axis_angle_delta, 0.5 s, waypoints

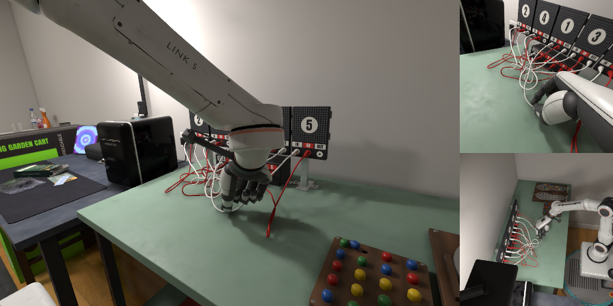R 524 -67 799, -11 31 -94, 94 34 1, 0, tips 19 76 169, 30 90 178, 8 62 106, -14 57 93, -30 56 85. Base. Camera 131 -386 1097, 77 58 -28, 59 -81 -6

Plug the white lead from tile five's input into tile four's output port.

position: -3.1 0.7 -0.2; rotation: 0.14 0.10 0.99 5.4; thumb: 0.1 0.0 -0.1; index: 0.0 -0.1 -0.1; middle: 0.0 0.0 0.0; ring: 0.0 0.0 -0.1; little: 0.0 0.0 0.0
base: 0.0 0.0 0.0
